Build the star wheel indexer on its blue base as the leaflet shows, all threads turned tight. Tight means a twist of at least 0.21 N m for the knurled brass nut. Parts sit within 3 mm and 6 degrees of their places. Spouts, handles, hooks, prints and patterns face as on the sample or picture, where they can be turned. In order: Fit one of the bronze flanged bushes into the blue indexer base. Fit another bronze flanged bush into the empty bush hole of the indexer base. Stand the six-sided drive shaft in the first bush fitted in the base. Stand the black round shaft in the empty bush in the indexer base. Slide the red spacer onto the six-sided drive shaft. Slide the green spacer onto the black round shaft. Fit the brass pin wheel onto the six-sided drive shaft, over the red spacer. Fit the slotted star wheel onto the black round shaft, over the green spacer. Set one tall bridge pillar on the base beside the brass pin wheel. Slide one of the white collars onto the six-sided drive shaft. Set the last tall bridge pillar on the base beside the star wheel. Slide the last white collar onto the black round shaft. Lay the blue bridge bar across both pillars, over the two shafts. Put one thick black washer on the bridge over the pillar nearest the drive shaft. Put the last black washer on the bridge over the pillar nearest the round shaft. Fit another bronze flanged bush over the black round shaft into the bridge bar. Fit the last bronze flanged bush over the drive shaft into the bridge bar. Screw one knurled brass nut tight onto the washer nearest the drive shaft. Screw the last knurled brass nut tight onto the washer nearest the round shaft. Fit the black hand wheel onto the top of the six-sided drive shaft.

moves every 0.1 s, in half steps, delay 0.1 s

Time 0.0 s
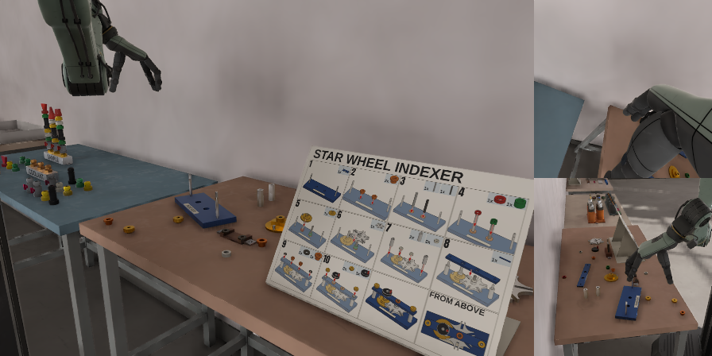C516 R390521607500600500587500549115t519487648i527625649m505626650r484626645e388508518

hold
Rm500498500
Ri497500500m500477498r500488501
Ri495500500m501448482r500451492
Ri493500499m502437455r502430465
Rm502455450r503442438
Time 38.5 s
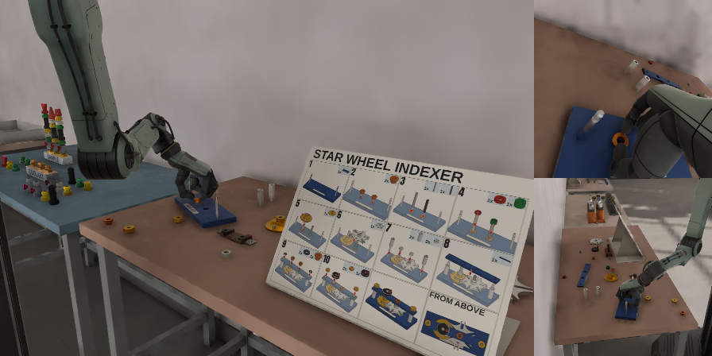C516 R446604560500600501600500506009t522535630i525573631m508554576r487552568e414548467

R504482493498524499500
R509486487500528500500
R513496480500530500500t500505499i500495499m500500499r500500499
R514502483500526500500t499493504i498505504m500499502r500498502
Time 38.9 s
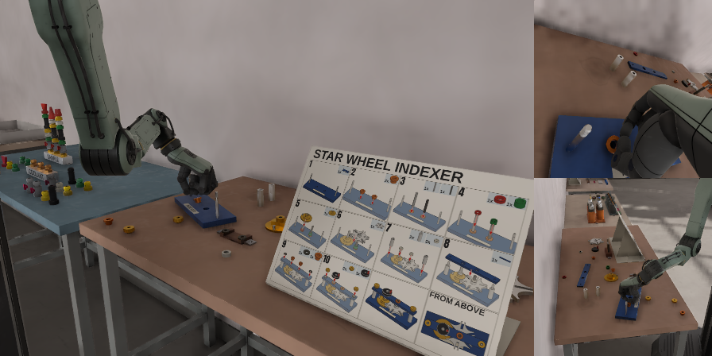C516 R448602557500600501599500484000t523546625i526562626m508554576r487552568e415547472

R507504490t499496504i499502504m500498514r500496512
R501502496497504501500t499500503i499499503
Rt500505501i500497501m500500509
R499500502500500500500t500506500
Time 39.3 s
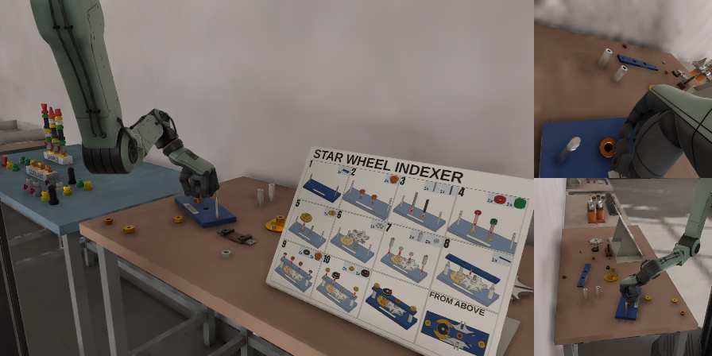C516 R448602556500600500597500478000t522544629i525563631m508552589r487548579e415546473

Rt500505500i500499500
Rt500501499i500498499
Rt501504497i501495497m500500498r500500498
R500498500498498499500t501501498i501498498r500500499
R500498500496496499500t500494501i499508500m499500500
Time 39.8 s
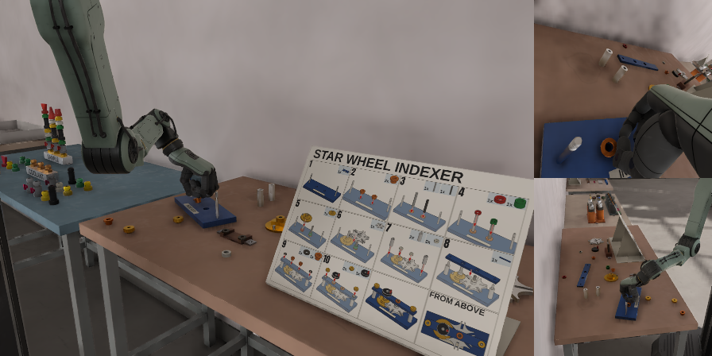C516 R448602556500600500598500478000t522547628i525562630m508552588r487548579e415546473

R498498503489492498500t500486502i498516501m500500502r500500501
R498496506485486497500t500486500i498516500
R497496508480482494500r500500501
R495496508477480492500i499504500
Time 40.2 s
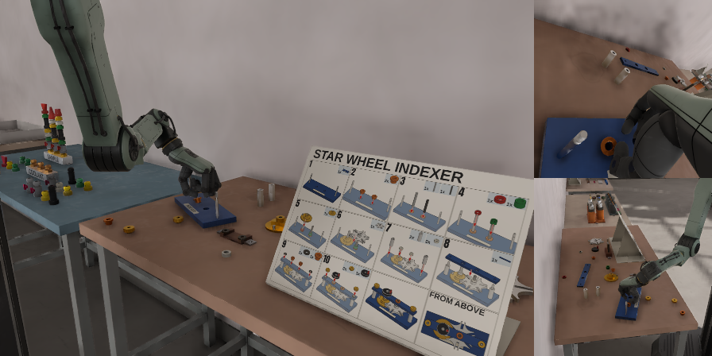C516 R448601557502600491599497486012t522534629i524578630m508552590r487548579e414545476

R492498509475480491500t500499500
R491500513475480491500
R490502515478480490500
R490502515479480491500
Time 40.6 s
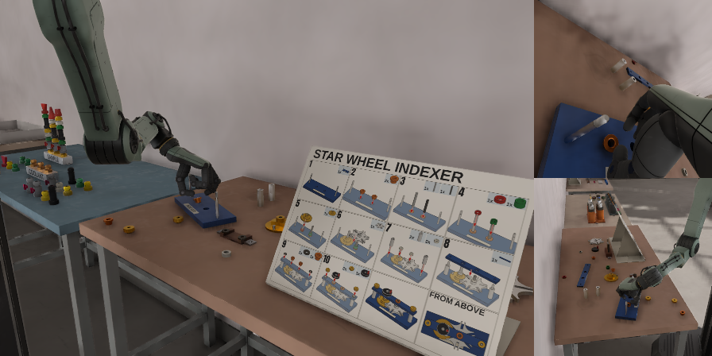C516 R447601558511596475599489501015t522532628i523580631m508552590r487548580e413543482

R490504512482484491500
R491504511487488491500
R495502508492492495500
R497502505495496497500
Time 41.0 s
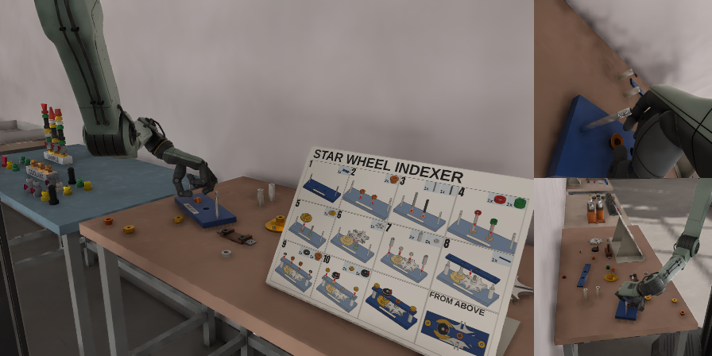C516 R445601560521591464597483515015t522532628i523580631m508552590r487548580e410539488

R498500503498498499500
hold
hold
R501504498498498499500
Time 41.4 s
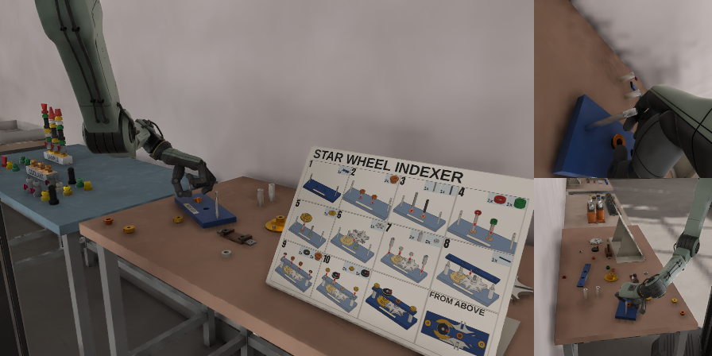C516 R445602561523590462597482518015t522532628i523580631m508552590r487548580e409539489

R502508497495496497500
R502510497493494496500
R502510497492492495500
R501508496494494494500
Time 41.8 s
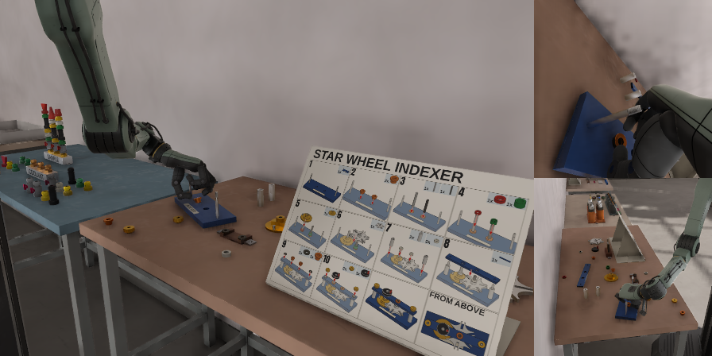C516 R445603561526588460596481521015t522532628i523580631m508552590r487548580e409538489

R501506496498496496500
R501504498498498499500
hold
hold
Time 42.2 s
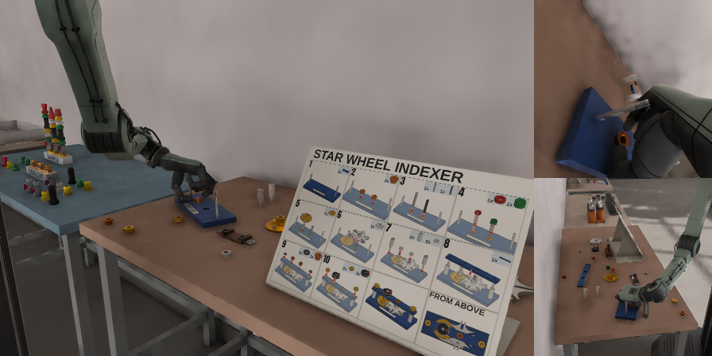C516 R446604560530586458595479525015t522532628i523580631m508552590r487548580e409538489

hold
R501498498502502501500
R501498498504506501500
R500498500507510500500
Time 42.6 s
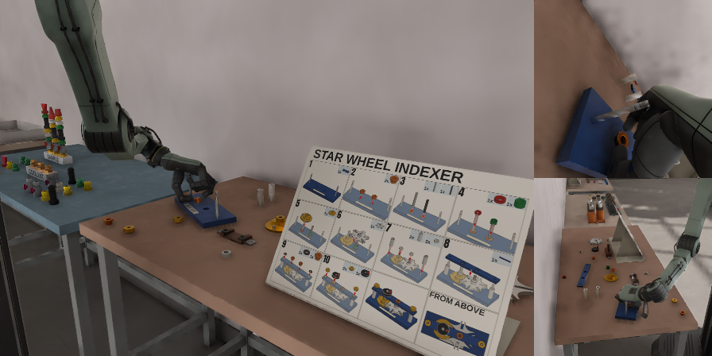C516 R446604560529586459595479523015t522532628i523580631m508552590r487548580e409538489

R500498500509514501500
R499498497512518500500
R499498497514520500500
R500498500514520500500
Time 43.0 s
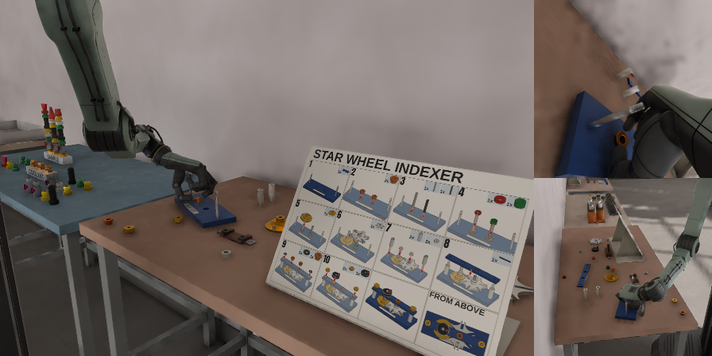C516 R446604560525589463597478510015t522532628i523580631m508552590r487548580e409538490

R501498498514520500500
R501498498516522498500
R499500497516522498500
R498500499514520497500
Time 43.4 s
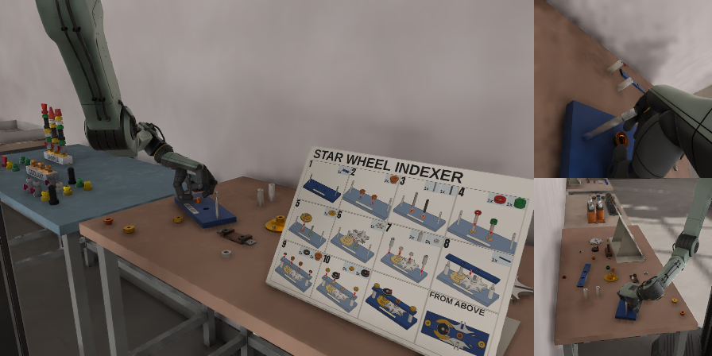C516 R445604560519594471597477490015t522532628i523580631m508552590r487548580e410537492

R498500499512518496500
R500500500509514497500
R501500498507510497500
R498500499506508499500
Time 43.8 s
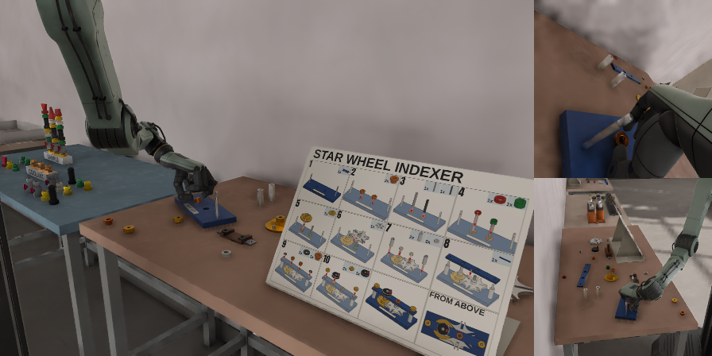C516 R445604560519595476595476478015t522532628i523580631m508552590r487548580e410536493

R498500499
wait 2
Rt500503500i501496500
Rt500505500i501495500
Ri501495500
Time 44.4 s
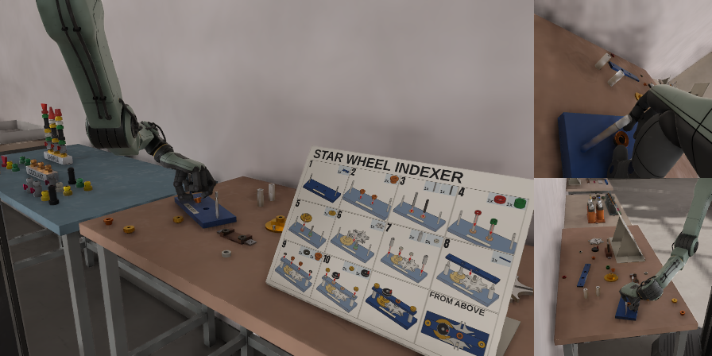C516 R445604560518596477594476475014t522533629i523580631m508552590r487548580e410536493

Ri500495500
Rt500497500i500498500
Rt500501499i500496498m500500499r500500499
Rt501503498i501495497m500500496r500500497
Rt500502499i500497498r500500496
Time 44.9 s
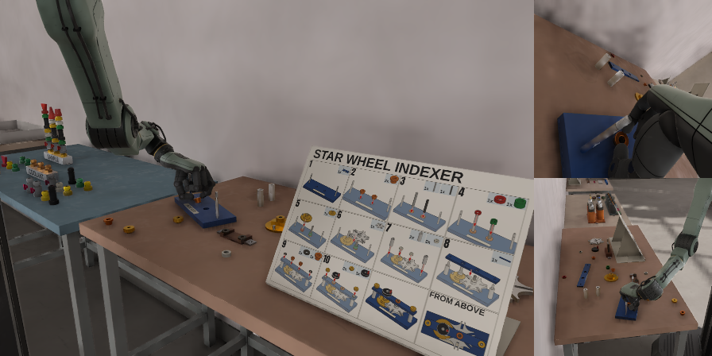C516 R445604560518596477594476475009t522535628i524574630m508552589r487548579e410536493

Rt500504499i501496499m500500496
Ri501495498m500500496r500501497
Rt500505498i501494498r500501497
Ri501493498m500500497
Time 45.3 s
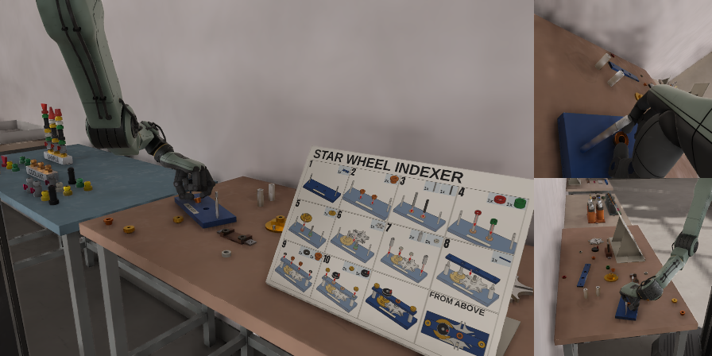C516 R445604560518596477594476475008t522536629i524574630m508552583r487549574e410536493

Rt500506497i501493497r500501498
Rt500507497i501492497m500500498r500501498
hold
Rt501508497i502491496m500501498r500501498
hold
Rt501509496i502490496m500501498
hold
Rt501511495i502489495m500500498r500500498
hold
